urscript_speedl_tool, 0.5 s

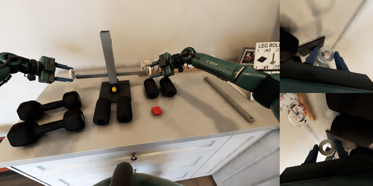R 66 319 569, -73 57 37, 11 64 -76, 53. L -362 307 516, 60 57 57, -10 -65 75, 52. Base. Head -7 40. Camera 442, 0 64 77, 100 0 0

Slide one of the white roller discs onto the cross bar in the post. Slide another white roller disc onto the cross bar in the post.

speedl(in_tool([-0.017, 0.001, 0.005, 0.01, -0.01, 0.01]), a=5) # right
rq_move(156) # right
speedl(in_tool([-0.012, 0.004, 0.016, 0.01, -0.03, 0.01]), a=5) # left
rq_move(157) # left
set_base([0.000, 0.000, 0.000])
set_head([0.00, 0.00])
